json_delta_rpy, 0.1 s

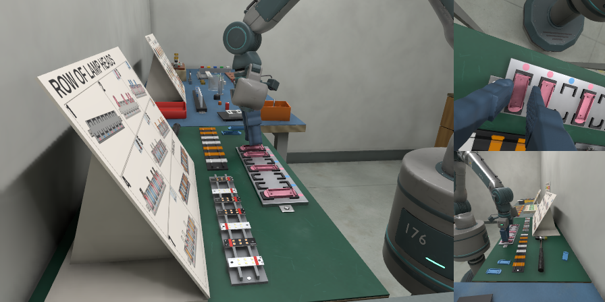R 388 -345 39, -9 19 -98, 26 95 16, 24. Base. Camera 783 357 310, -39 -85 -35, -91 40 2

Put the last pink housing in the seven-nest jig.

{"arm": {"position": {"x": -0.4, "y": 0.0, "z": -3.3}}}
